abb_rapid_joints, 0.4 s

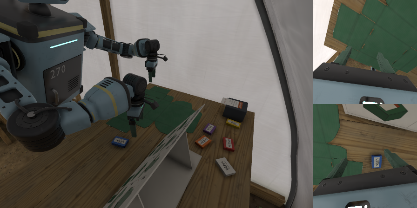R joints 88 29 -76 95 -109 94 -117, 495 -129 95, 0 0 -100, 0 -100 0, 110. L joints 71 47 -46 104 68 -109 40, 478 298 145, 0 0 -100, -7 -100 0, 76. Torso joints 462. Base. Camera 654 -601 544, -13 82 -56, 99 17 1
T_ROB_R: MoveAbsJ [87.5,29.1,-76.4,94.7,-108.9,94.0,-117.3], vmax, fine, tool0;
T_ROB_R: g_MoveTo 110.0;
T_ROB_L: MoveAbsJ [71.1,47.1,-45.7,104.3,68.1,-108.7,39.7], vmax, fine, tool0;
T_ROB_L: g_MoveTo 76.0;
Set_torso [461.6];
Set_base [0.0,0.0,0.0];

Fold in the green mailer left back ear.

T_ROB_R: MoveAbsJ [87.5,29.0,-76.4,94.6,-108.9,94.0,-117.3], vmax, fine, tool0;
T_ROB_L: MoveAbsJ [81.7,44.0,-55.9,78.5,67.4,-99.1,8.2], vmax, fine, tool0;
T_ROB_L: g_MoveTo 50.4;
Set_base [-0.1,0.1,0.0];
